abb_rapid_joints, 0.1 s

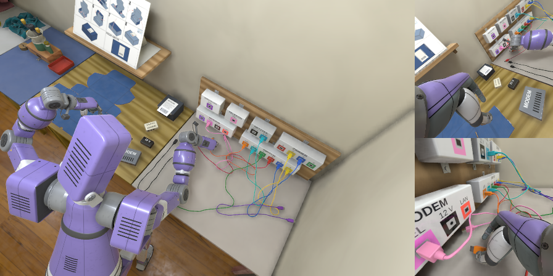R joints 63 14 -14 77 -28 -88 118, 656 -345 25, 60 -12 -79, -20 -98 0, 17, tips 15 24 124, 15 69 126, 6 43 74, -10 40 66. L joints 84 58 -22 122 82 -94 15, 459 220 264, 0 -1 -100, -82 57 -1, 15, tips 15 -25 124, 15 -68 125, 6 -43 75, -10 -40 67. Torso joints 386. Base. Camera -63 -382 1251, 51 5 -86, 27 -96 10
T_ROB_R: MoveAbsJ [63.5,13.9,-14.3,77.2,-27.5,-88.3,118.3], vmax, fine, tool0;
T_ROB_R: g_MoveTo 17.2;
T_ROB_R: Set_thumb [14.6,24.3,123.9];
T_ROB_R: Set_index [15.1,69.5,125.9];
T_ROB_R: Set_middle [6.4,43.5,73.9];
T_ROB_R: Set_ring [-9.9,40.3,66.1];
T_ROB_L: MoveAbsJ [84.3,58.5,-21.7,122.2,82.5,-94.5,14.7], vmax, fine, tool0;
T_ROB_L: g_MoveTo 15.4;
T_ROB_L: Set_thumb [15.0,-25.3,124.4];
T_ROB_L: Set_index [15.1,-68.0,125.3];
T_ROB_L: Set_middle [6.2,-43.3,74.6];
T_ROB_L: Set_ring [-10.0,-40.1,66.5];
Set_torso [386.0];
Set_base [0.0,0.0,0.0];

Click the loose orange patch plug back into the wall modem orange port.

T_ROB_R: MoveAbsJ [63.5,13.9,-14.1,78.0,-27.5,-89.0,117.9], vmax, fine, tool0;
T_ROB_R: g_MoveTo 17.0;
T_ROB_R: Set_thumb [15.6,25.3,124.9];
T_ROB_R: Set_index [15.5,70.0,125.8];
T_ROB_R: Set_middle [6.3,43.6,73.8];
T_ROB_R: Set_ring [-9.9,40.3,65.9];
T_ROB_L: g_MoveTo 15.7;
T_ROB_L: Set_thumb [15.2,-24.6,124.7];
T_ROB_L: Set_index [15.6,-68.3,125.8];
T_ROB_L: Set_middle [6.1,-43.1,74.5];
T_ROB_L: Set_ring [-10.0,-40.0,66.6];
